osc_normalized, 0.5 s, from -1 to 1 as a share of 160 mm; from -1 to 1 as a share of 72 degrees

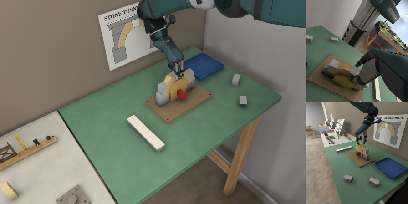R 486 -350 121, -8 -7 -99, -70 71 1, 18, tips 15 23 124, 15 68 126, 6 44 69. Base. Camera 360 356 655, 22 -69 -69, -97 -25 -5

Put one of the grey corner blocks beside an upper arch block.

[0.000, 0.000, 0.000, 0.000, 0.000, 0.000, 0.48, 0.000, 0.003, 0.000, 0.001, 0.008, -0.003, 0.001, -0.004, 0.036, 0.000, 0.000, 0.000]
